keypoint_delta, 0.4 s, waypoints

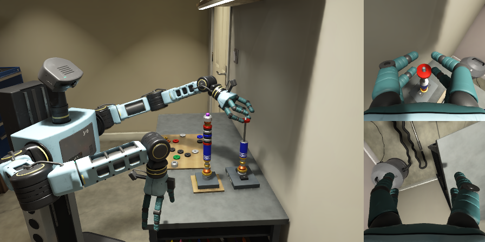R -81 550 658, 0 100 0, 31 0 95, 112, tips 19 -66 131, 19 66 131, -19 66 131, -19 -66 131. L 246 361 978, 66 44 -62, -69 1 -73, 23, tips 19 20 130, 19 -19 130, -19 -24 131, -19 23 131. Base. Camera 658, -1 36 93, 100 2 0

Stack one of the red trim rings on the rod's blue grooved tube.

L501569500496500497503500503t500501501i500500500m500505499r500496499 B500500500
